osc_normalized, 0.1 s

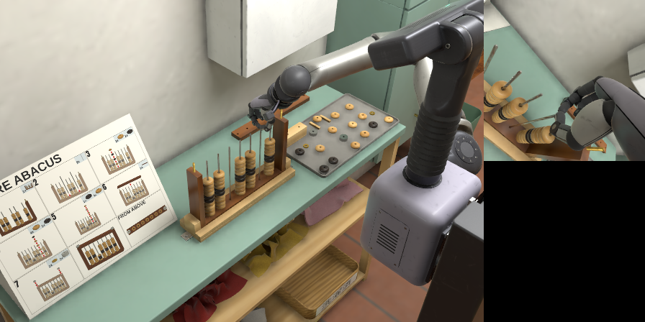R 509 -58 201, -3 0 -100, 100 0 -3, 0, tips 15 32 91, 16 43 91, 6 37 53, -8 36 47. Base. Camera -266 753 1086, 54 -52 -66, -69 -72 0

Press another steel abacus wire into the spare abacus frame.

[0.002, 0.000, 0.018, 0.000, 0.000, 0.000, 1.00, 0.000, 0.000, 0.000, 0.000, 0.000, 0.000, 0.000, 0.000, 0.000, 0.000, 0.000, 0.000, 0.000, 0.000, 0.000]
